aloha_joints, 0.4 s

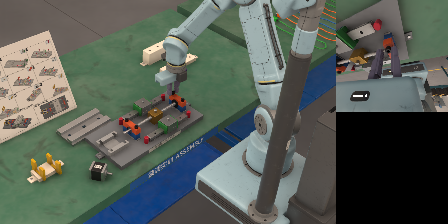R joints 21 30 30 122 -36 41 -156, 473 21 82, -2 1 -100, -12 -99 0, 19. Torso joints 526. Base. Camera -554 1141 1217, 53 -56 -63, -70 -71 4
[0.370, 0.524, 0.531, 2.134, -0.626, 0.709, -2.728, 0.26, 0.526, 0.000, 0.000, 0.000]

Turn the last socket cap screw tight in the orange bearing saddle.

[0.383, 0.525, 0.553, 2.142, -0.657, 0.690, -2.797, 0.00, 0.526, 0.000, 0.000, 0.000]
